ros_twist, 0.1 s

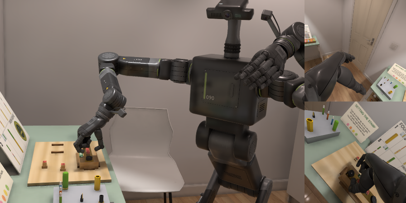R 472 -326 849, -1 0 -100, 93 -36 -1, 25, tips 16 19 107, 16 73 108, 6 43 75, -10 40 66, -22 39 59. L 468 225 1211, 42 -60 -68, -86 -50 -10, 96, tips 15 12 123, 21 -106 124, 4 -106 125, -13 -107 122, -28 -104 102. Camera 1345 562 1320, -80 -56 -21, -59 81 7

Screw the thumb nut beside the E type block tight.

right_twist: {linear: {x: 0.002, y: 0.001, z: -0.023}, angular: {x: -0.01, y: -0.02, z: 1.35}}
right_gripper: {position: 0.020}
right_thumb: {thumb_x: 0.012, thumb_y: 0.050, thumb_z: -0.009}
right_index: {index_x: 0.015, index_y: -0.045, index_z: -0.007}
right_middle: {middle_x: 0.000, middle_y: 0.000, middle_z: -0.019}
right_ring: {ring_x: 0.000, ring_y: 0.000, ring_z: -0.011}
right_little: {little_x: 0.000, little_y: 0.000, little_z: 0.000}
left_twist: {linear: {x: 0.000, y: 0.000, z: 0.000}, angular: {x: 0.00, y: 0.00, z: 0.00}}
left_gripper: {position: 0.096}
left_thumb: {thumb_x: 0.000, thumb_y: 0.000, thumb_z: 0.000}
left_index: {index_x: 0.000, index_y: 0.000, index_z: 0.000}
left_middle: {middle_x: 0.000, middle_y: 0.000, middle_z: 0.000}
left_ring: {ring_x: 0.000, ring_y: 0.000, ring_z: 0.000}
left_little: {little_x: 0.000, little_y: 0.000, little_z: 0.000}
